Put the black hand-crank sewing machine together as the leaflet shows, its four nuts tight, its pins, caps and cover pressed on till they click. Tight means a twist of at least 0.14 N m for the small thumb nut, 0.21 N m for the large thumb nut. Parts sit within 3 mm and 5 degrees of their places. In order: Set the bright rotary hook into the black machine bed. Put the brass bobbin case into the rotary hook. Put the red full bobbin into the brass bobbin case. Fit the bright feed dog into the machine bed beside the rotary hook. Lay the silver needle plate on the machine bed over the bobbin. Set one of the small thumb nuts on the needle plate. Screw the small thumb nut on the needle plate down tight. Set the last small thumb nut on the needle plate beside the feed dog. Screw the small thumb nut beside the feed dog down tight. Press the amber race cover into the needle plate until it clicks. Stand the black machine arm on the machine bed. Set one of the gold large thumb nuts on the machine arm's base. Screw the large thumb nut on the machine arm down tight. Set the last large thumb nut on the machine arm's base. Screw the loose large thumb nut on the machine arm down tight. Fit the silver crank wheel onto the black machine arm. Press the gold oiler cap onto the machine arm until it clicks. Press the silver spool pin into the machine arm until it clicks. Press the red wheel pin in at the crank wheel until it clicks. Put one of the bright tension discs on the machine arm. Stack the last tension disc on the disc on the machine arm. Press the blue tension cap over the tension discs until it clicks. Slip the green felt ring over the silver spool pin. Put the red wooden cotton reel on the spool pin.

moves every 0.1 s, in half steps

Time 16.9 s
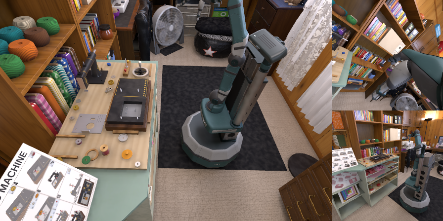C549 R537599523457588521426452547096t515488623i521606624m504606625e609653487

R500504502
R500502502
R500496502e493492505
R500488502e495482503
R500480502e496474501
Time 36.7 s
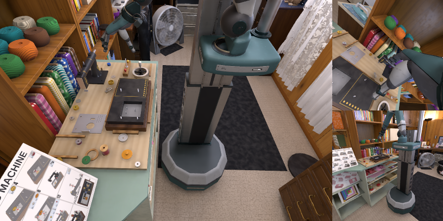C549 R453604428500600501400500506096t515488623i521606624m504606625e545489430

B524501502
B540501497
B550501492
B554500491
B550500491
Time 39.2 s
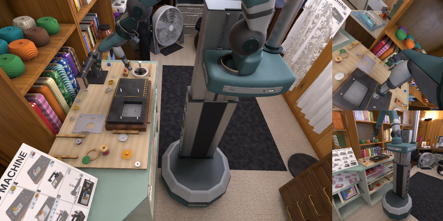C549 R453604397500600501400500506096t515488623i521606624m504606625e545489399

E333505
E338504
E351504
E372503
E400503
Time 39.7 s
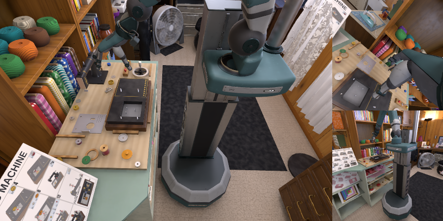C549 R453604397500600501400500506096t515488623i521606624m504606625e545489399

E432502
hold
hold
hold
hold
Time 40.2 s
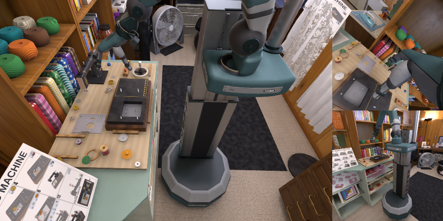C549 R453604397500600501400500506096t515488623i521606624m504606625e545489399

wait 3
R501494524
R501484524498500500500
R503478524
R503478526
R503486526
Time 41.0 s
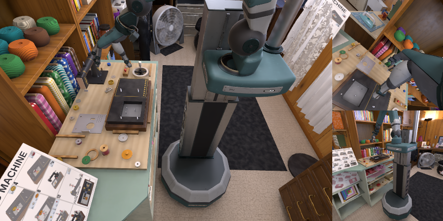C549 R453600397500600500400500507096t515488623i521606624m504606625e548489398

R501496524
hold
R501502524
hold
Ri499500500m500493500
Ri497500500m500467494
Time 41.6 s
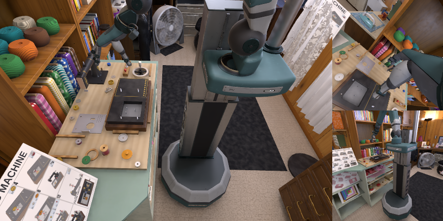C549 R453599397500600501400500507096t515488623i521606624m504605625e549489398

Ri495500500m501444473
Ri495500500m502447456
Rm502469459
hold
Rm500497491
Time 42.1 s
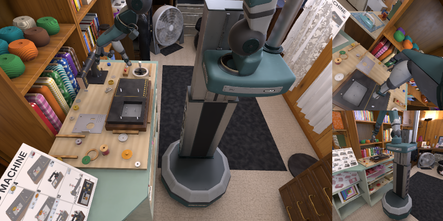C549 R453599397500600501400500507072t515488623i515605624m506544580e549489398

Rm500500494
hold
R501504524t500504501i500492501
R500518518498496500500t500512502i500483502
R500536508498494500500t500511501i500484501
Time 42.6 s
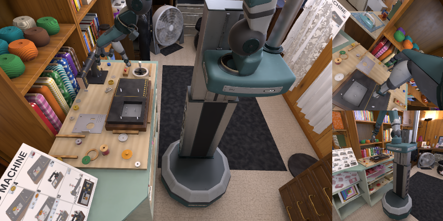C549 R453600396500600501400500506064t515492624i515597625m506544574e547489398

R500556500500492500500t500513500i500487500
R500572494500488500500t500510500i500490500
R502586486500486500500t500511500i500494500
R499594480500486500500t500504500i500496500
R499598476500484500500t501515499i501485498m500500498
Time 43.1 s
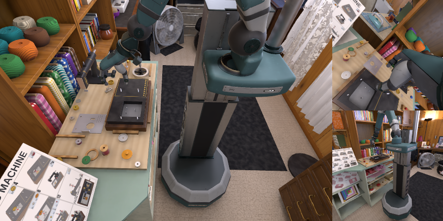C549 R453616390501600502400501498040t515508625i515582625m506544574e532494397

R499600476500484502500t500503500i500499500m501500500
R499602476500484502500t499500500i499500500m500500501
R497602476500484502500t499498500i499507501
R497600474500484502500
R499600474500484502500t500501500
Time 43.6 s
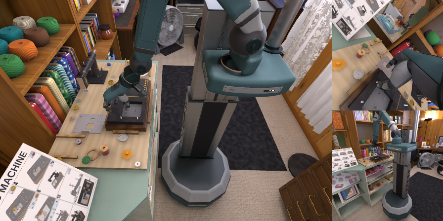C549 R453645377500600505401500483034t515513624i515580625m506544575e510509390

R497596476500484502500
R497592480500486500500
R498580486500488500500
R498566494500490502500
R498548502
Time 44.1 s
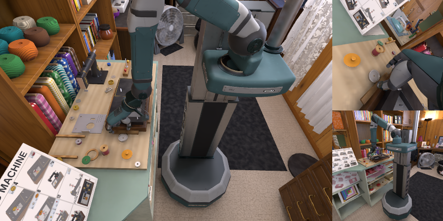C549 R453667368498600507404500472035t515513624i515581625m506544575e496527382

R498534510
R498520514498498500500
hold
hold
R497500520
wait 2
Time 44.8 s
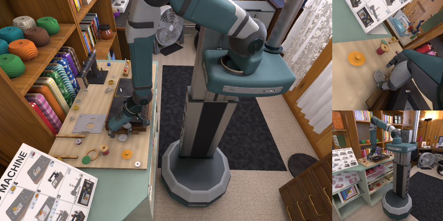C549 R453671367498600507404500471035t515513624i515581625m506544575e494531381

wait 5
R501512520
R505520520
R504516518
hold
hold
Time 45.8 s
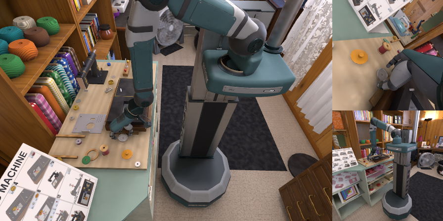C549 R454674367498600506404500471035t515513624i515581625m506544575e492534381

R497502520
hold
R497506520
R497510520
R497512520
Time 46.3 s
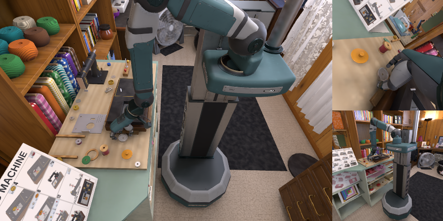C549 R454675367498600506404500471035t515513624i515581625m506544575e492535381

R497512520
R497512520
R496512518
R497502520
hold
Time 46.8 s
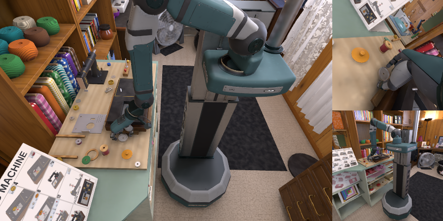C549 R454676367498600507404500471035t515513624i515581625m506544575e491536380

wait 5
R498502518t501500500
hold
Ri501500500
hold
hold
hold
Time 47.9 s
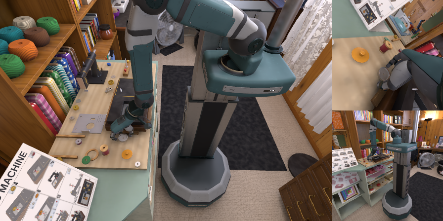C549 R454676367498600506404500471035t515513624i515581625m506544575e491536380

R498502518
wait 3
Ri499500500
hold
R497504520i499499500
R497506520
hold
hold
Ri500499500
hold
hold
Rt500505500i500495500
hold
hold
R497504520i501495500
Rt500505500i501495500
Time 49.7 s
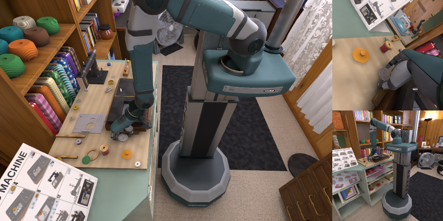C549 R454676366498600506404500471031t515515625i515578626m506544575e491536380

Rt500505500i500495500
Ri500494500
Rt500505500
Rt500505500i500494500
Rt500505500i500493500
Rt500506500
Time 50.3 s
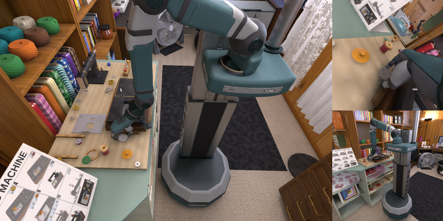C549 R454676366498600506404500471025t515519625i514575626m506544575e492536380

Ri500492499
Rt501502499i501495499
Rt501506499i502491499m500500499
Rt501510498i502489498m500500497
Rt501511498i502488498
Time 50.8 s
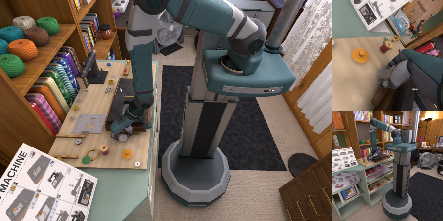C549 R454676367497600506404499471023t515520624i515573626m506544573e491536380

Rm500500497
Rm500500497
Rm500500497
Rm500500497
hold
R496496516m500500497
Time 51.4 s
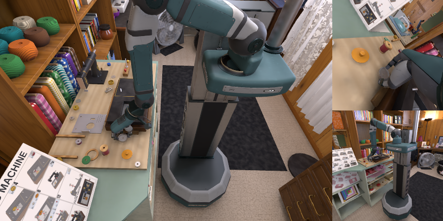C549 R454676367497600506404499471022t515521624i515573626m506544568e491536380

R498486510498498498500
R498472498498494498500m500500497
R498460482498490500500
R493450462498486500500m500501497
R493444444498482498500
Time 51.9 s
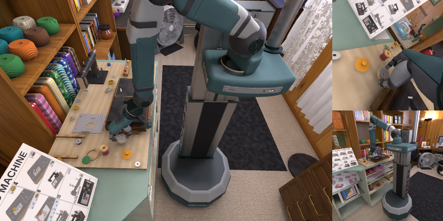C549 R454668359497600506406500465023t515520624i516572626m506544564e496528377

R492444434498480498500
R494446436498482500500
R495454446498484500500
R493462458498488498500
R493474474498492498500
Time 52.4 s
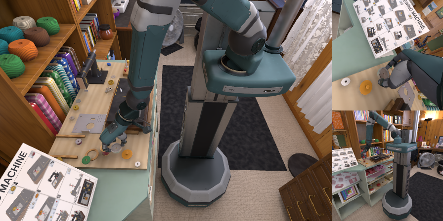C549 R454655341497600506412500453023t515520624i516572626m506545563e506519370

hold
R494498510498498500500
hold
hold
B498500500
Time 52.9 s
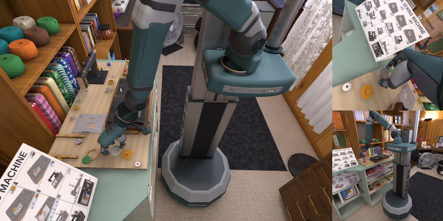C549 R454653338497600505413500451023t515520624i516572626m506545563e507518369

B492500500
B483500500
B473500499
B464500499
B455500499
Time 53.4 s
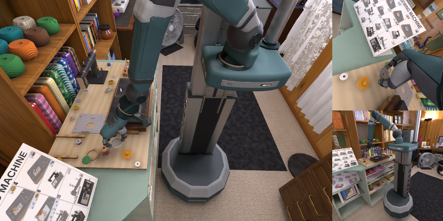C549 R454653348497600505413500451023t515520624i516572626m506545563e507518379

B445500499
B439500498
B435500498
B432500499
B430500499
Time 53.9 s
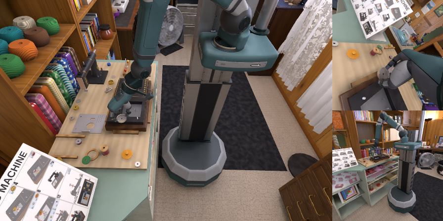C549 R455653380497600505413500452023t515520624i516572626m506545563e508518411

B429500499
B429500498
B430500499
B432500499
B438500499
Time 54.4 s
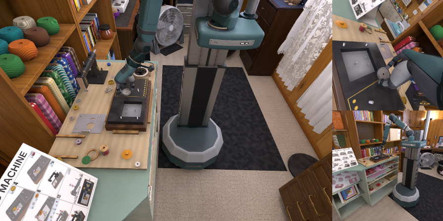C549 R454652421497600504413500452023t515520624i516572626m506545563e508519448

B445500499
B451500499
B458500499
B466500499
B476500500
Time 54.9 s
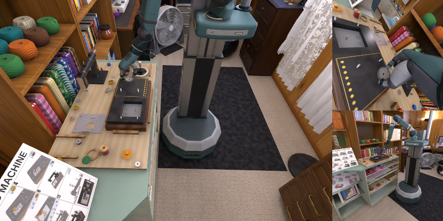C549 R455653445497600504412500452023t515520624i516572626m506545563e509519472

B487500500
hold
hold
hold
hold
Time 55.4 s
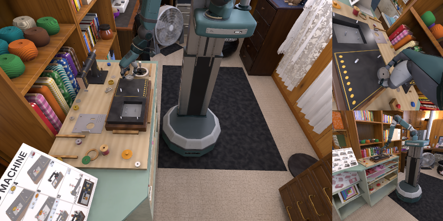C549 R455653447497600505412500452023t515520624i516572626m506545563e509519475

hold
R505500484500496500500
R511500462500492498500
R514502443502488498500
R517502431500484500500
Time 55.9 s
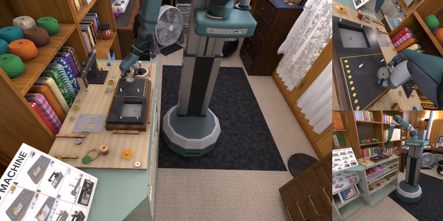C549 R456653442498600505414501449023t515520624i516572626m506545563e510519472

R521500419500482502500t502510499i500489498
R523500407500480502500
R524500401500480500500
R526500401500480500500
R525500407500482502500
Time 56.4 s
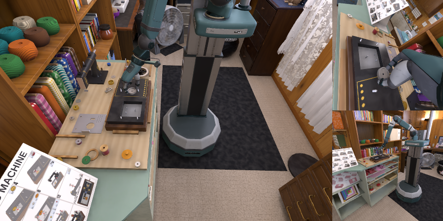C549 R462653418497600505426501433023t517520625i514572626m506545563e515522461

R523502413498482502500
R521504427500486500500t499510498
R518508441500490500500
R513512460498494500500
R509516476498496502500
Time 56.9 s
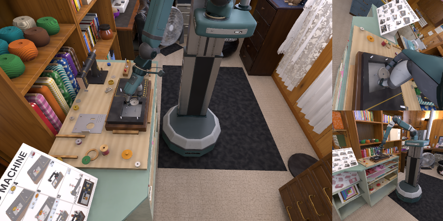C549 R466654401496600505434501425023t516520625i514572626m506545563e517527454

hold
R502504498
R502502500500500500500
hold
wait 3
R502500502t498510498i502489498
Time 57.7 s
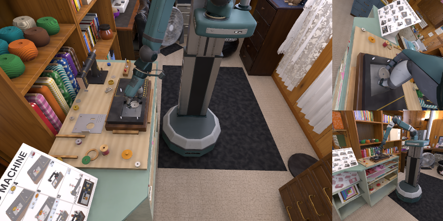C549 R466656399495600504435500424023t516520625i514572626m506545563e517528453

R502498504
hold
hold
hold
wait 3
Rt502510498
